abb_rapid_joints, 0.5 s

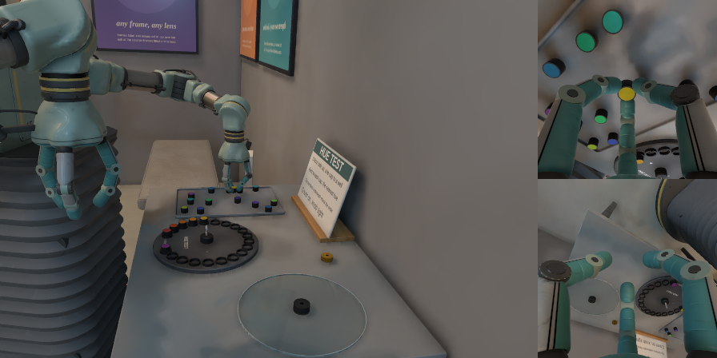R joints 96 67 -73 127 -125 134 85, 361 -320 254, 0 0 -100, -30 95 0, 39, tips 0 -28 147, 24 14 147, -24 14 147. L joints 76 57 -88 102 -130 98 25, 476 333 47, 0 0 -100, 99 17 0, 16, tips 0 15 146, 14 -8 146, -14 -8 146. Torso joints 257. Base. Camera 676 -838 491, -7 94 -33, 99 9 5
T_ROB_R: MoveAbsJ [95.8,66.9,-73.4,126.6,-124.6,134.5,84.8], vmax, fine, tool0;
T_ROB_R: g_MoveTo 39.4;
T_ROB_R: Set_thumb [0.0,-27.8,146.5];
T_ROB_R: Set_index [24.0,13.7,146.7];
T_ROB_R: Set_middle [-24.0,13.8,146.7];
T_ROB_L: MoveAbsJ [76.1,56.9,-88.0,101.6,-129.7,98.4,25.1], vmax, fine, tool0;
T_ROB_L: g_MoveTo 15.5;
T_ROB_L: Set_thumb [0.0,15.0,145.9];
T_ROB_L: Set_index [14.0,-7.9,146.0];
T_ROB_L: Set_middle [-14.2,-7.9,145.7];
Set_torso [256.7];
Set_base [0.0,0.0,0.0];

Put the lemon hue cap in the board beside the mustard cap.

T_ROB_R: g_MoveTo 39.6;
T_ROB_R: Set_index [24.3,13.9,146.8];
T_ROB_R: Set_middle [-24.3,13.9,146.8];
T_ROB_L: MoveAbsJ [77.2,45.1,-86.7,108.4,-133.6,105.2,42.4], vmax, fine, tool0;
T_ROB_L: g_MoveTo 0.8;
T_ROB_L: Set_thumb [0.0,5.2,141.5];
T_ROB_L: Set_index [1.7,-0.7,139.6];
T_ROB_L: Set_middle [-2.1,-0.7,139.4];
Set_base [-0.1,0.0,0.0];
